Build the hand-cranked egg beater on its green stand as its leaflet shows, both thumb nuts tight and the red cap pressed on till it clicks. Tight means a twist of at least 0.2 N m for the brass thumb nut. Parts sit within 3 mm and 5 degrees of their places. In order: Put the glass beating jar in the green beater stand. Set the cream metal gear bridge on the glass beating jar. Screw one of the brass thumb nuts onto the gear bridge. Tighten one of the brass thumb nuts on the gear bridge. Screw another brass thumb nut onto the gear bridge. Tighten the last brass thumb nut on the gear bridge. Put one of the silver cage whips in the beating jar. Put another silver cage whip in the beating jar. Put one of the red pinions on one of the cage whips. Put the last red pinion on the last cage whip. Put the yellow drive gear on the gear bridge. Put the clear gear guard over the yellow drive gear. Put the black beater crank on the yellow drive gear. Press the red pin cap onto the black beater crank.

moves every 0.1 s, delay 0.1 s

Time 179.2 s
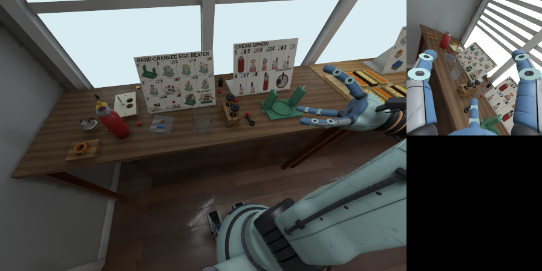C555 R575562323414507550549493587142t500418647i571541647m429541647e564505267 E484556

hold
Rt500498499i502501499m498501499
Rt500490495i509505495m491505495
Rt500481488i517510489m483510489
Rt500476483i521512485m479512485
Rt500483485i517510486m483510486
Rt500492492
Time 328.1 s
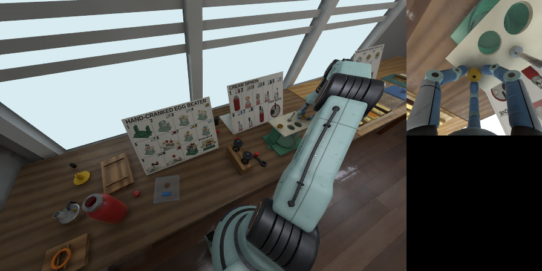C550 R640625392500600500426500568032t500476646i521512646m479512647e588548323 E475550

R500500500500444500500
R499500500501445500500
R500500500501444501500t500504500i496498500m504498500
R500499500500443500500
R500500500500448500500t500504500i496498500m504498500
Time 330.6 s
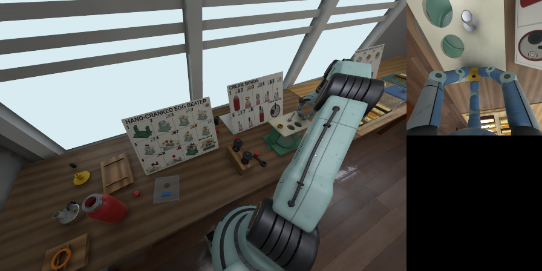C550 R640625392500600500535500594019t500482645i514509645m485509645e588548323 E475550

R499499499499556500500
R499499499499557500500
R499500499500556500500
R499499499500556499500t500515493i482489489m517487489
R499499500500555499500
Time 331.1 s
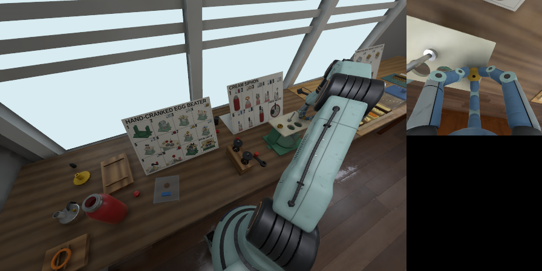C550 R640625392500600500600500507019t500482645i515509645m485509645e588549323 E475550

R499500500500557500500
R499500500500557500500
R499500500499555500500
R499499500500556500500
R499500500500557500500
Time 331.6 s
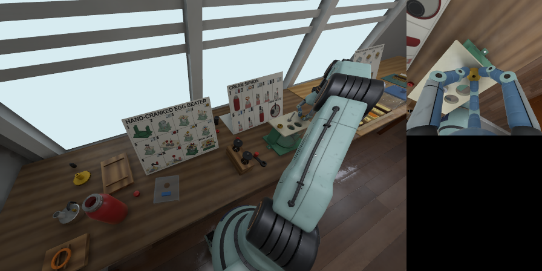C550 R640625392500600500564500424019t500482645i514509645m485509645e588549323 E475550

R499500500500556500500t500511495i487492492m513491492
R500500501499556499500t500504499i495497498m505497498
R500500501499553499500t500499500i501501500m499500500
R500500500500533500500t500497500i502502500m497501500
R500500500500512500500t500496500i502502500m497501500
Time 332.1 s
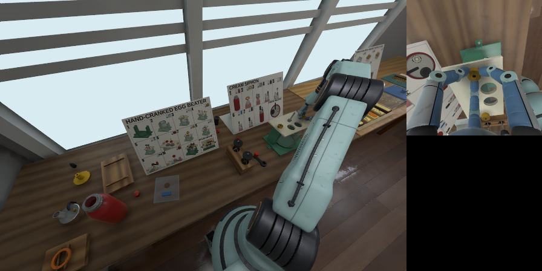C550 R640625392500600500462500408022t500481646i516510646m484510646e588549323 E475550

R500500500500502500500
Rt500499500i502501500
R500500500500496500500t500499500i503501500m498501500
R500500500500477500500
R500500500500456500500t500499501i502501501
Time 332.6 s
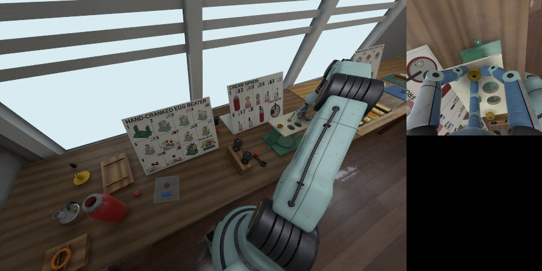C550 R640625392500600500464500407029t500477646i519512646m481511646e588548323 E475550

R500500500500446500500t500499501m499501501
R500500500500445501500
R500500500500444501500i501500500
R500500500501444500500
R500499500501444500500
